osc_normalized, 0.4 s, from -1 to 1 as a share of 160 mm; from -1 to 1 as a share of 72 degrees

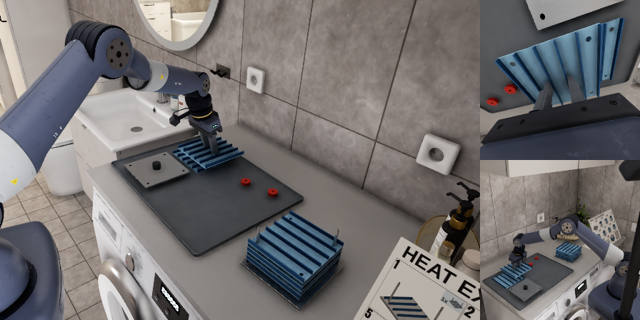R 639 351 77, 25 6 -97, -21 98 0, 32. Base. Camera 239 -547 618, 42 75 -51, 88 -47 5

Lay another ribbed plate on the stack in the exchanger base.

[-0.001, -0.596, 0.131, -0.002, -0.001, 0.014, 0.99, 0.000, 0.000, 0.000]
